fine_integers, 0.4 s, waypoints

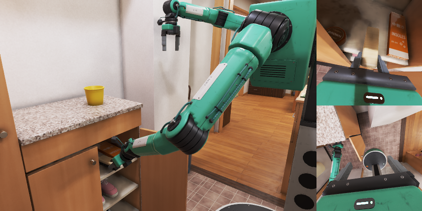R 577 37 615, 0 0 -100, 0 -100 0, 110. L 651 413 49, 73 -2 -69, 5 -100 8, 44. Camera -87 984 614, 60 -75 -27, -78 -62 0
57685,3727,61500,31396,2,-38,11000,65081,41282,4909,28373,1158,12221,4425

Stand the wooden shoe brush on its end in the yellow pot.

57643,3709,61493,31406,-2,-15,11000,54597,39775,15615,28145,5780,7416,3452
